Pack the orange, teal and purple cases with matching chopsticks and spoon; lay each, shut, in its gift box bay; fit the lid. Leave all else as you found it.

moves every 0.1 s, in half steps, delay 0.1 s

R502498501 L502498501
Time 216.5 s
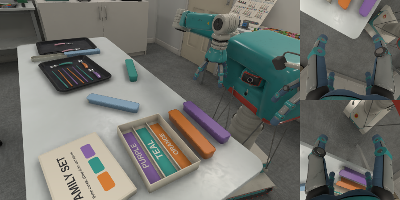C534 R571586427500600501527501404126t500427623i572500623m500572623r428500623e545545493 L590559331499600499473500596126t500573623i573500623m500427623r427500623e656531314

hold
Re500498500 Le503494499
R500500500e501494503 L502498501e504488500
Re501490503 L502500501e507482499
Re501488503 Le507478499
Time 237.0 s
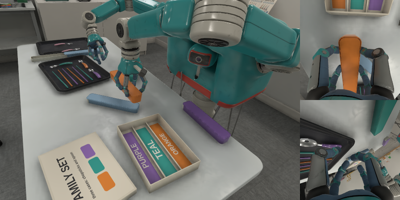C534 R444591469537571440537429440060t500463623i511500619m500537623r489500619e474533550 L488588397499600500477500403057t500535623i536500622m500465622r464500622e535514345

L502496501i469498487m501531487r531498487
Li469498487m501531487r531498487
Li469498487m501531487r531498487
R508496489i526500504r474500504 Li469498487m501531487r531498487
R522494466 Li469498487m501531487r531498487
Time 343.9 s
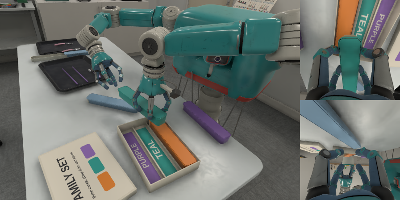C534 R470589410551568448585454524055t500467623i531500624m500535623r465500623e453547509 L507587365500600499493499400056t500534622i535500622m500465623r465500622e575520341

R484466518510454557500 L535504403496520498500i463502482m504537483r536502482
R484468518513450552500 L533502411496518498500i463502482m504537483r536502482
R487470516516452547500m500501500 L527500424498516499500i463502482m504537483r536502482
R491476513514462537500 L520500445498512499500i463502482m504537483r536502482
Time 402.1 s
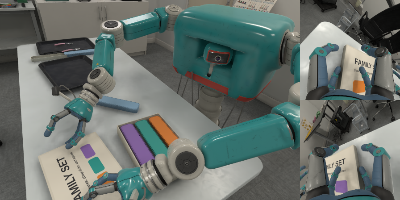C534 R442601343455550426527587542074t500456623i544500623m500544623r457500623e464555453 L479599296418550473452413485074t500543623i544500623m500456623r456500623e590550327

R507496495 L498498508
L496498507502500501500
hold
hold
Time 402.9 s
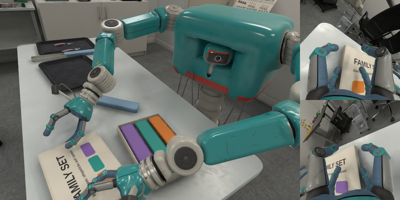C534 R443598343454550427526586543076t500456623i544500623m500546623r457500623e464554452 L478596296418550472452414484076t500543623i544500623m500455623r456500623e590549327

R521450507498502499500m500497500 L511450513502504501500m500502500
R541456517498506499500 L524458519502506501500
R567470531498510499500 L542472527502510501500m500503500
R587484541498512499500m500497500 L557484534502514501500
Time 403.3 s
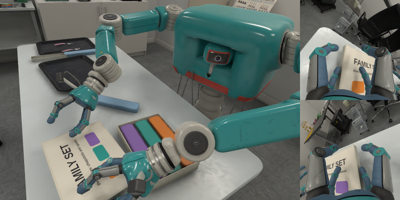C534 R448589346451550428527586542076t500456623i544500623m500545623r457500623e463548454 L482588298418551474451414486076t500543623i544500623m500454623r456500623e594542324

R594492545498514499500m500496500e500498500 L561492539504516502500m500504500
R592492544498514499500 L558494540504516502500
R576492536498512499500 L548492534501514503500
R557494525499508497500 L535494528504510502500
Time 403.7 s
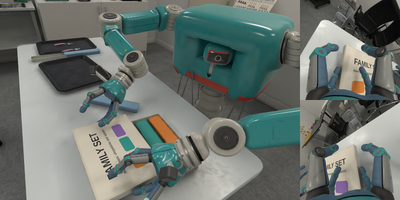C534 R466588356444550434531587539075t500456623i544500623m500544623r457500623e462548455 L495587305415551483450414491075t500543623i544500623m500455623r456500623e609540319

R534494513499504497500 L518496518504506502500m500504501e515490497
R516494504498502499500 L505494512m500504501
R509494500 Lm500504500
hold
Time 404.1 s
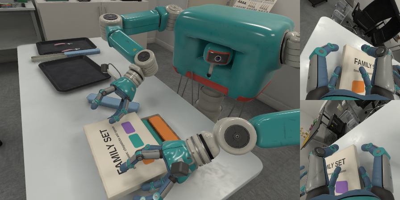C534 R471588360442550436533586538075t500456623i544500623m500544623r457500623e463548453 L499587307415550486450414493074t500543623i544500623m500456624r456500623e614538318

hold
Rm500496501
R508496497 L502496510
R523496503499500497500 L517498516504500500500
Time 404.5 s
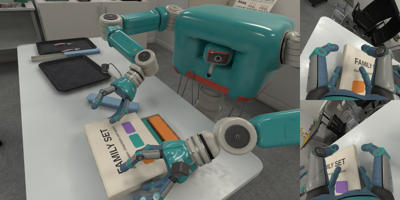C534 R472588360442551436533586539074t500456623i544500623m500544623r457500623e463548453 L499587307415550486450414493073t500543623i544500623m500457623r456500623e614538318

R542498511500500496500 L534502522505502498500
R555498515503500495500m500497499 L545504526506502497500
R560500518504500493500 L549504531508500497500
R560498518503500495500 L551506531508500497500
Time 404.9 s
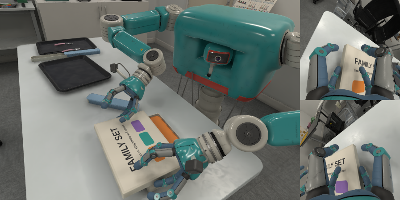C534 R480589363443554438535584541074t500456623i544500623m500543624r457500623e464549452 L507588311416553487448415491073t500543623i544500623m500457623r456500623e620538317

R559500517503500495500 L549506531508502497500
R548498516501500494500 L541502530508502497500
R536498517500500496500 L530502529e522496500
R526498516 L517500527e513498500
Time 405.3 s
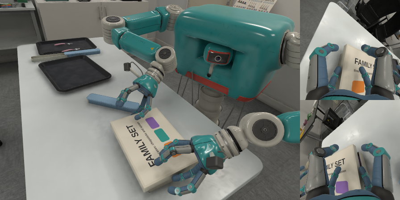C534 R490590368445558440537582544074t500456623i544500623m500543623r457500623e466549448 L518590315418556489445417488074t500543623i544500623m500456623r456500623e630539317

R516498513m500498500 L508496524m500502499e509504500
R510496512 L501496523e500508500
R508496511 L501496523e500510500
R507504508494500499500 L500500521501502503500m500503500e507518499
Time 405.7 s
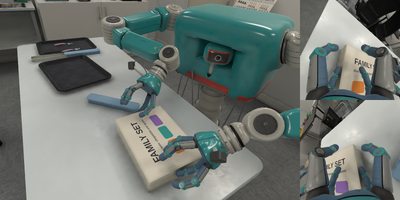C534 R492590371445558440537582544074t500456623i544500623m500544623r457500623e466550448 L520591319418556489445417488074t500543623i544500623m500456623r456500623e632539317

R507510504490500502500 L499498515497502505500e507522499
R508514502489500503500 L500502513495500506500e507524499
R506514501489498503500 L500502513495500506500
R505510498490498502500 L499502511
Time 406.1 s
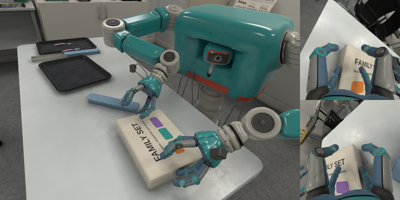C534 R493593372443554437536584540074t500456623i544500623m500544623r457500623e466552449 L520592320416553487447415492074t500543623i544500623m500456623r456500623e634542317

R504508497 L497506510501502503500
R505510496 L496508507
R504510493m500501501 L496508507
L496502507m500503501
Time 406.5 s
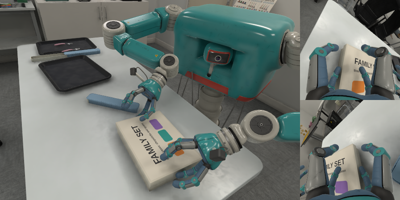C534 R493596372443552436535586538074t500456623i544500623m500543623r457500623e466555450 L520594320416553486448415493074t500543623i544500623m500456623r456500623e634545317

Rm500500501 L497498510
hold
hold
R499496506t500496500i504500500m500505500r496500500 L502496501t500505501i504500501m500499501r496500500
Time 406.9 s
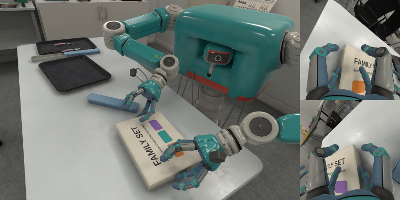C534 R493596372443552436535586538073t500456623i544500623m500542623r457500623e466555450 L520594319416552486448415493074t500543623i544500623m500456623r456500623e634546317

R494490515t500488500i512500500m500516500r487500500 L506490492t500513501i513500501m500489501r488500500
R494468515t500482500i520500500m500527498r480500500 L507470490t500519500i520500500m500477499r480500500
R498440508t500476500i525500500m500527499r475500500 L507450495t500522500i524500500m500473499r477500500
R501422503t500481499m500517499 L517436507t500515500i518500499r482500499
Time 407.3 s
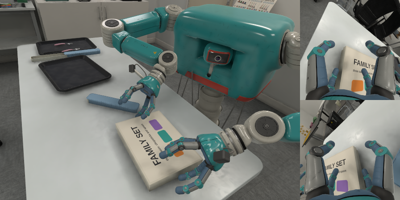C534 R492592374444551435535586537106t500442624i558500624m500561623r442500624e465553452 L521590318415552488449415493104t500559624i558500624m500441624r442500624e635543317

R501418503t500490499m500507500 L530432520m500491499e531452505
R501430503 L542436531t500505499e542454511
R502450501 L546446533t500503500e541462512
R502470501 L538458527
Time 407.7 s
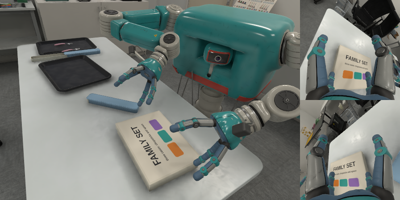C534 R492577374444551435535586537126t500427623i573500623m500573623r427500623e463544452 L528577323416552487449415493126t500572623i572500623m500427623r428500623e642533318

R500484500 L527468521
L516484513
L506492505
hold
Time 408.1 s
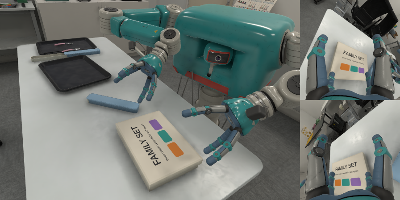C534 R492574374444551435535586537126t500427623i573500623m500573623r427500623e464542452 L533572327416552487449415492126t500573624i572500623m500427623r428500623e648529320

hold
hold
hold
hold
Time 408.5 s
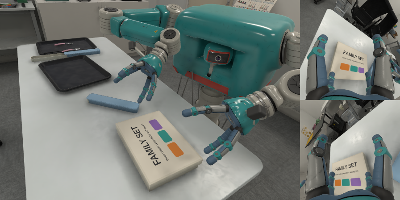C534 R492574374444551435535586537126t500427623i573500623m500573623r427500623e464542452 L533572327415552487449415492126t500573624i572500623m500427623r428500623e648529320

hold
hold
hold
hold
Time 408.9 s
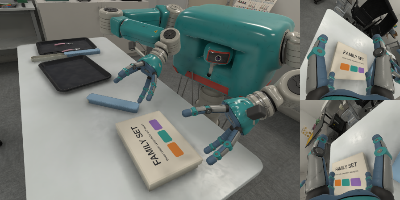C534 R492574374444551435535586537126t500427623i573500623m500573623r427500623e464542452 L533572327415552487449415492126t500573624i572500623m500427623r428500623e648529320

done
